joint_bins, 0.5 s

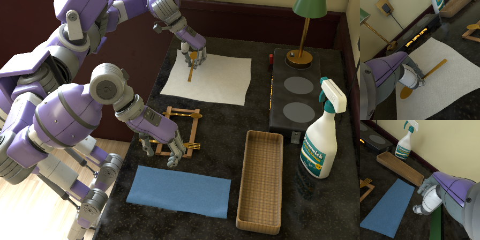R joints 142 76 -68 102 -94 93 -156, 498 -376 182, 0 0 -100, 100 2 0, 38, tips 15 21 124, 21 73 125, 4 73 125, -12 74 122. L joints 109 68 -55 139 68 -92 62, 444 201 40, 0 0 -100, -100 7 0, 3, tips 15 -36 125, 21 -55 126, 4 -53 125, -13 -50 122. Torso joints 295. Base. Camera 710 -1048 909, -18 73 -66, 97 24 0

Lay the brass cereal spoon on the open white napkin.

128 128 128 128 128 128 128 99 128 128 128 128 128 128 128 128 128 128 128 128 117 131 123 131 115 137 130 0 128 128 128 128 128 128 128 128 128 128 128 128 128 128 128 128
